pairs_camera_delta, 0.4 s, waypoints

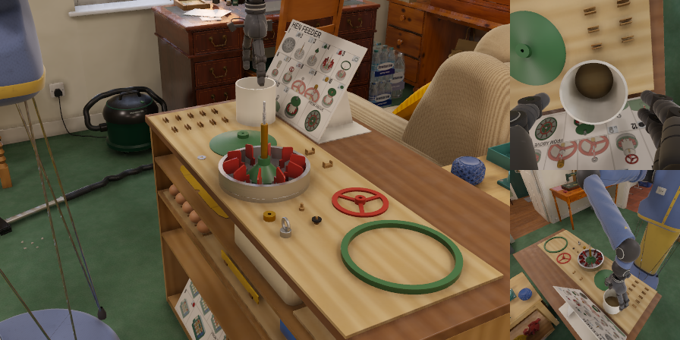R 3 -306 1781, 1 89 46, -19 -45 87, 140, tips 0 -82 177, 15 80 178, -15 81 178. Base. Camera 706, -1 -89 -46

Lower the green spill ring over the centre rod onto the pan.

position x=+1 y=+0 z=+0 rotation rx=+0.0 ry=+0.4 rz=+0.3 grip=+3 thumb thumb_x=+0 thumb_y=-2 thumb_z=+0 index index_x=+0 index_y=+3 index_z=+0 middle middle_x=+0 middle_y=+2 middle_z=+0 | base forward=+0 left=+0 turn_left=+0.0
